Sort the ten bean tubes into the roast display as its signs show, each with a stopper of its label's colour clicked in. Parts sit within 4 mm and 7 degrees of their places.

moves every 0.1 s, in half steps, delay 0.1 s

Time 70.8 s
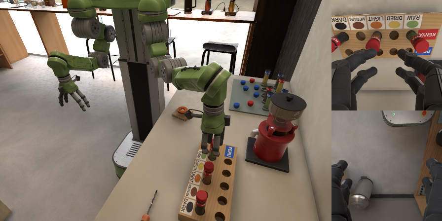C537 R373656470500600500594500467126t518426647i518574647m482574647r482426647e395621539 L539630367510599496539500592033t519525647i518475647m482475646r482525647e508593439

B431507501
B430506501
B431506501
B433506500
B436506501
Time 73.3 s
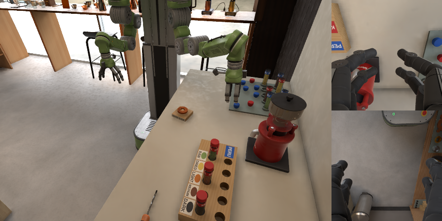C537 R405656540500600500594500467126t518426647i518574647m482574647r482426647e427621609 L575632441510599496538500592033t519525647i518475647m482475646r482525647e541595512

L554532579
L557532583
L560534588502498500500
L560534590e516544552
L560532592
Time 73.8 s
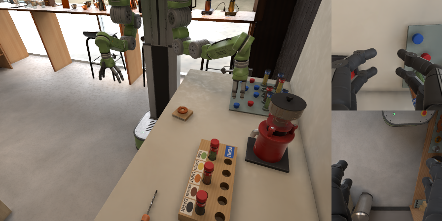C537 R405656540500600500594500467126t518426647i518574647m482574647r482426647e427621608 L590640462510599495538500592033t519525647i518475647m482475646r482525647e545605526

L558530593500498500500
L559528595500496500500
L557528595
L555526597502498500500
L555524597502498500500
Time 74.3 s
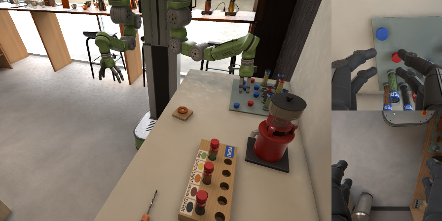C537 R405656540500600500594500467126t518426647i518574647m482574647r482426647e427621608 L606649486510599495536501593033t519525647i518475647m482475646r482525647e548615540

L555522597
L553520598502496498500e515528536
L553520598
L553520598
L553520598500498500500
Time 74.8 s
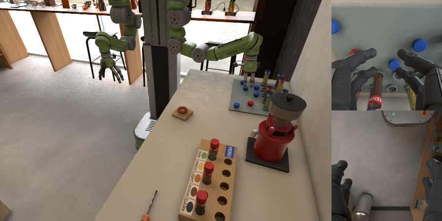C537 R405656540500600500594500467126t518426647i518574647m482574647r482426647e427621608 L621655512511599496534500594033t519525647i518475647m482475646r482525647e552621550

L551520598
L551520598
L551520596502498498500
L548518591
L542516582
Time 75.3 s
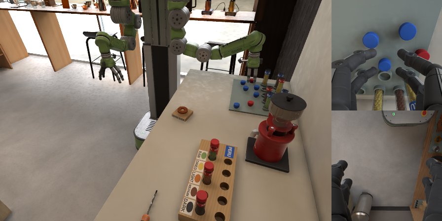C537 R405656540500600500594500467126t518426647i518574647m482574647r482426647e427621608 L635661538510599496533501594033t519525647i518475647m482475646r482525647e558624559

L536514569
L529510554500498500500
L514504530
hold
L498498500502500498500
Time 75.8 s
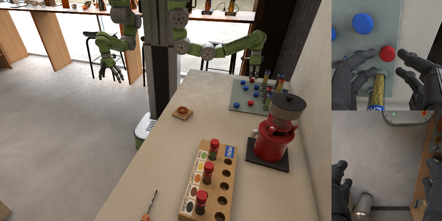C537 R405656540500600500594500467126t518426647i518574647m482574647r482426647e427621608 L644665554510599496532501595033t519525647i518475647m482475646r482525647e564624564

hold
hold
hold
hold
L498500498
hold
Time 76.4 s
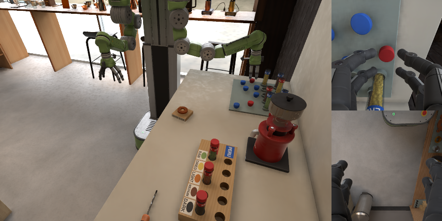C537 R405656540500600500594500467126t518426647i518574647m482574647r482426647e427621608 L644665554511599496532500595033t519525647i518475647m482475646r482525647e564625564

hold
L500498500
hold
hold
L498516502t500494500i500505500m500505500r500494500
L498532502
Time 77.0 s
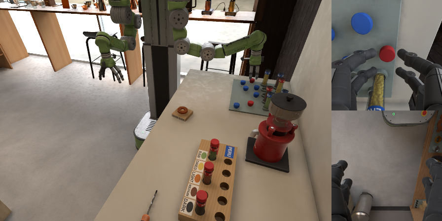C537 R405656540500600500594500467126t518426647i518574647m482574647r482426647e427621608 L644665553511599496532500595033t519525647i518475647m482475646r482525647e564625564

L498532502t500494500i500505500m500505500r500494500
L500520500t500494500i500505500m500505500r500494500
L498510500t500494500i500505500m500505500r500494500
L498502500t500494500i500505500m500505500r500494500
Lt500494500i500505500m500505500r500494500
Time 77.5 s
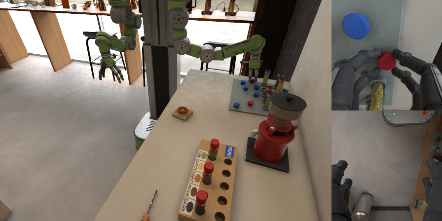C537 R405656540500600500594500467126t518426647i518574647m482574647r482426647e427621608 L644671554511599496532500595016t519515647i518483647m482483647r482516647e563628564

Lt500494500i500505500m500505500r500494500
Lt500499500i500501500m500500499r500494500
Lt500495497i500507497m500507497r500493496
L498496500t500491495i500514494m500514494r500487493
L498474500t500489494i500517492m500517493r500485492
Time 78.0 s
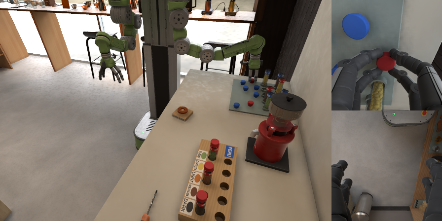C537 R405656540500600500594500467126t518426647i518574647m482574647r482426647e427621608 L644671554511599496532500595009t519511647i518486647m482485646r482510647e563628564

L497450496t500492497i500513495m500512495r500489495e509484496
L496430478i500511495m500511496r500489495
L496420460i500510496
L501414443
L511416429
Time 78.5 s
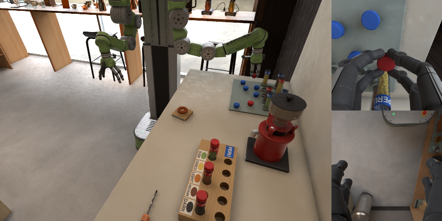C537 R405656540500600500594500467126t518426647i518574647m482574647r482426647e427621608 L644658549511599496532500595003t519507646i518489646m482488645r482509646e565622562

L528424423
L544434422
L561448425t499494497i500511496m500511496r500488495
L572464429t499492496i500513494m500513494r500486493
L574480439t499491495i500515493m500515493r500484492
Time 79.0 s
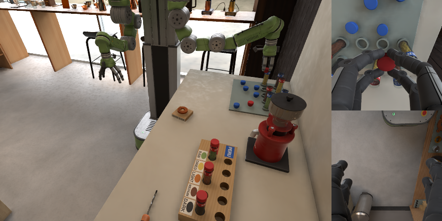C537 R405656540500600500594500467126t518426647i518574647m482574647r482426647e427621608 L653640529510599497532500595003t519507646i518489646m482488646r482509646e577604552

L571494448i500516493m500516493
L562508460
L545516471i500515493
L524512485
L508504498
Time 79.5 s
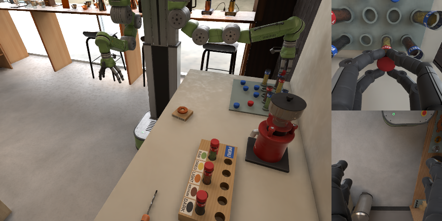C537 R405656540500600500594500467126t518426647i518574647m482574647r482426647e427621608 L670640516510599497532500595001t519506645i518489646m482490645r482508645e592590543

Lt499493497i500512494m500512495r500487494
Lt499495498i500510496m500509496r500490496
hold
hold
L498500502
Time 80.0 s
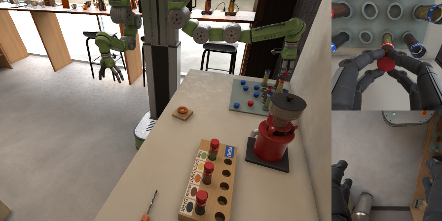C537 R405656540500600500594500467126t518426647i518574647m482574647r482426647e427621608 L671640516511599496532500595002t519507645i518489646m482489645r482509646e592590543

L499500504
hold
L496498503
hold
hold
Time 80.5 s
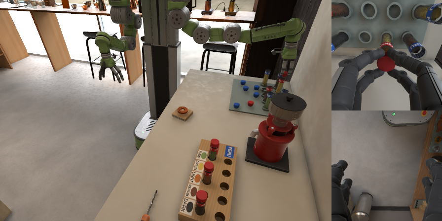C537 R405656540500600500594500467126t518426647i518574647m482574647r482426647e427621608 L671640516511599496532500595002t520507645i518489646m482489645r482509646e592590543

L496504503
L496510503
L496516503
L496518501
L496528501
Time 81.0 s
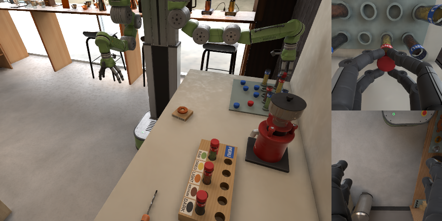C537 R405656540500600500594500467126t518426647i518574647m482574647r482426647e427621608 L671643516511599497532500595002t520507645i518489646m482489645r482509646e592592544

L496534503
L496542503
L494554503t499494497i500512495m500512495r500487494
L494556503t499493497i500513495m500513495r500485494
L496552503t499492497i500515494m500515494r500484493
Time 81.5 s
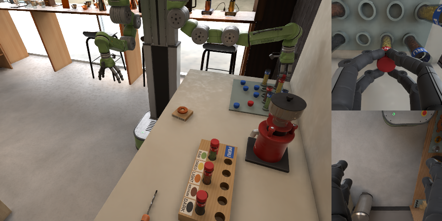C537 R404656541500600500594500467126t518426647i518574647m482574647r482426647e427621608 L671646516513599495532500595001t520506644i518489645m482489645r482509645e592594544

L498526500
L500500500e502498498
L502482500e504492497
L500468500
L496458501t498494497i500513495m500512495r500486494
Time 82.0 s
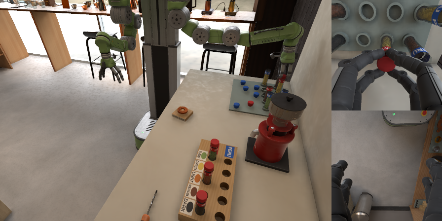C537 R405656540500600500594500467126t518426647i518574647m482574647r482426647e427621608 L671646516511599497532500595001t520506645i518489645m482489645r482509645e592594543

L493464503t498495498i500510496m500509496r500489495
L494480503
hold
Lt499494497i500512495m500512495r500487494
Lt499492496i500514494m500513494r500485493
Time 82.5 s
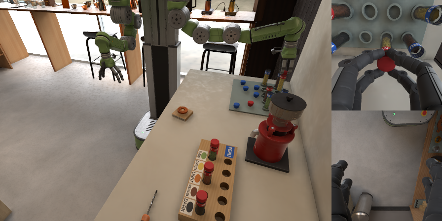C537 R405656540500600500594500467126t518426647i518574647m482574647r482426647e427621608 L671639516511599496532500595002t520507645i518489646m482489645r482509646e592590543

Lt499491495i500515493m500515493r500483492
Lm500515494
L486494501
L461490499500500502500t498492496
L434486494501500504500
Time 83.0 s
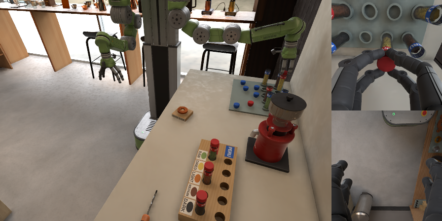C537 R405656540500600500594500467126t518426647i518574647m482574647r482426647e427621608 L670639516511599496532500595001t520506645i518489646m482489645r482509646e592591543

L412482486
L400482478
L394484469
L396488459
L402494447
